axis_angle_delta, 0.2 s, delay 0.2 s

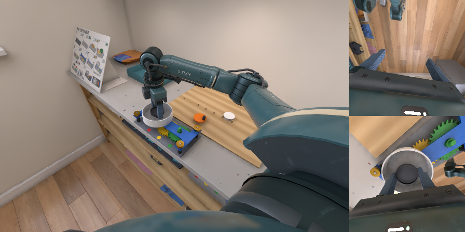R 504 -260 79, 0 0 -100, -98 19 0, 57. L 289 269 150, 0 0 -100, 0 100 0, 110. Base. Head -36 42. Camera 97 -49 456, 60 -44 -67, -59 -81 0

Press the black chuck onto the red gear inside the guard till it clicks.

right position: 0.0 -0.1 -0.9; rotation: -0.50 -0.86 -0.11 0.1; gripper: 4.5
base: 0.0 0.0 0.0
